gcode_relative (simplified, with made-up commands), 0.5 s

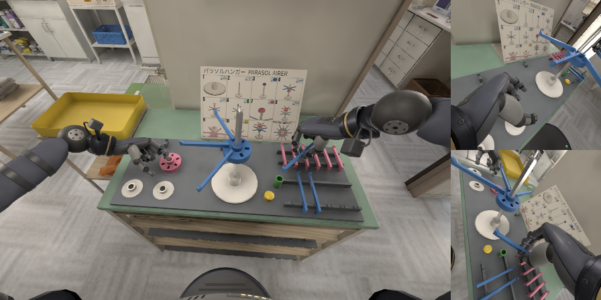R 439 -211 232, 1 -1 -100, 74 67 0, 3, tips 15 38 124, 24 56 125, 7 55 125, -10 42 56, -22 42 51. L 461 208 144, -44 -66 -60, -89 43 17, 38, tips 15 -10 124, 15 -83 126, 6 -44 74, -10 -40 66, -21 -39 60. Base. Head 0 51. Camera 126 0 628, 63 0 -78, 0 -100 0

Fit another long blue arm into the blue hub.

T1 G91 G1 X-35.6 Y69.8 Z34.0 A-0.3 B0.0 C39.8 S0.0
T2 G91 G1 X0.0 Y0.0 Z0.0 A0.0 B0.0 C0.0 S38.7
